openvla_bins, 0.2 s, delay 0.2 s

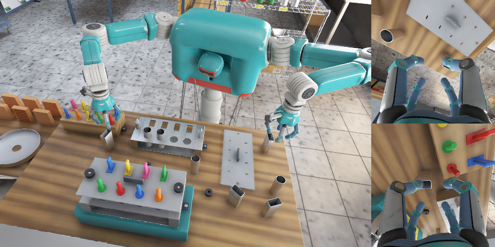R -310 -13 940, -5 70 71, 95 -19 25, 54, tips 0 -34 123, 33 0 123, 0 34 123, -34 0 123. L 344 37 877, -5 71 71, -93 -29 23, 50, tips 0 32 123, 32 0 123, 0 -31 123, -32 0 123. Camera 810, 5 -71 -70

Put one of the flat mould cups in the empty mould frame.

126 132 130 128 128 127 109 128 128 128 128 128 128 128 128 128 128 128 128 127 128 127 128 128 128 100 128 128 128 128 128 128 128 128 128 128 128 128
